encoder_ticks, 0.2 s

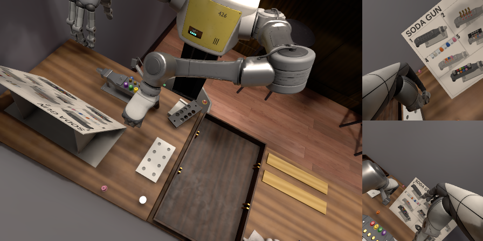R joints 89 81 -42 109 -91 98 -130, 514 -258 374, 0 0 -100, 100 0 0, 104, tips 9 -10 133, 25 112 135, 7 113 135, -11 113 131. L joints 108 31 -99 107 64 -64 100, 636 -104 142, 0 0 -100, -99 17 0, 3, tips 16 -36 134, 17 -62 135, 7 -49 68, -11 -46 60. Torso joints 654. Base. Camera 882 40 766, -46 1 -89, -34 92 19
3066,2965,1573,3292,1014,3166,569,104,9,-10,133,25,112,135,7,113,135,-11,113,131,3282,2396,925,3265,2774,1318,3190,3,16,-36,134,17,-62,135,7,-49,68,-11,-46,60,654,0,0,2048

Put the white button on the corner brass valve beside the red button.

3066,2965,1572,3292,1014,3166,569,104,9,-10,133,25,112,135,7,113,135,-11,113,131,3302,2424,950,3348,2780,1339,3144,0,20,-67,120,23,-31,119,7,-49,67,-11,-46,60,655,0,0,2048
